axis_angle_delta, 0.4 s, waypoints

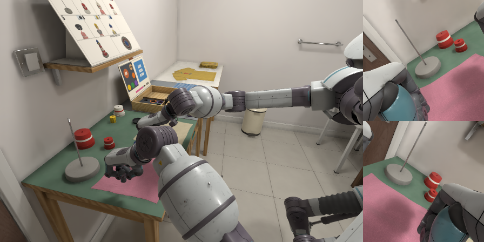R 895 70 863, 11 0 -99, 99 1 11, 0, tips 29 54 100, 26 59 153, 8 55 93. L 897 276 861, 11 -3 -99, -99 2 -11, 0, tips 30 -54 100, 26 -59 153, 8 -54 93. Base. Camera 611 691 1359, 19 -85 -49, -97 -24 3

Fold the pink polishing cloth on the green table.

right position: -5.2 0.1 0.2; rotation: -0.04 1.00 -0.05 6.2; thumb: 0.1 0.0 0.1; index: 0.0 0.1 0.1; middle: 0.0 0.0 0.0
left position: -5.3 -0.6 0.3; rotation: 0.28 0.94 0.20 6.6; thumb: 0.0 -0.1 0.0; index: 0.0 -0.1 0.0; middle: 0.0 0.0 0.0
